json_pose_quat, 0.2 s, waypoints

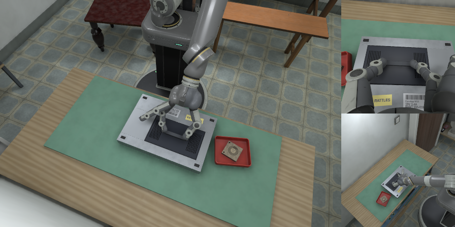R 587 197 74, 67 -6 -74, -9 -100 1, 61, tips 0 -43 176, 30 127 155, 0 42 179, -30 127 155. Camera 932 271 793, -49 -14 -86, -29 96 1
{"arm": {"position": [0.587, 0.197, 0.074], "rotation": [0.019, 0.932, -0.040, 0.359], "gripper": 0.061, "thumb": [0.000, -0.043, 0.176], "index": [0.030, 0.127, 0.155], "middle": [0.000, 0.042, 0.179], "ring": [-0.030, 0.127, 0.155]}}

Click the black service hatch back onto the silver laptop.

{"arm": {"position": [0.589, 0.197, 0.067], "rotation": [0.020, 0.933, -0.039, 0.358], "gripper": 0.046, "thumb": [0.000, -0.007, 0.165], "index": [0.030, 0.126, 0.155], "middle": [0.000, -0.012, 0.156]}}
